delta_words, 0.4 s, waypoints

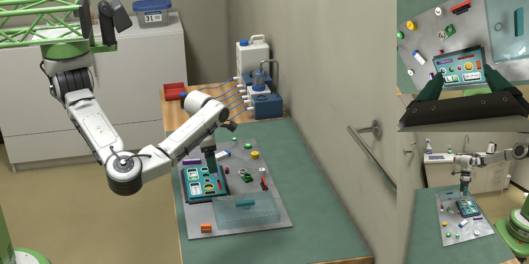R -17 922 1518, 11 98 19, 5 18 -98, 94. Base. Camera 1861, -3 47 88, 100 7 0

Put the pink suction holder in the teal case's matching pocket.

R right 18 down 61 away 69 tipnear 17 cw 16 tipright 14 B500500500
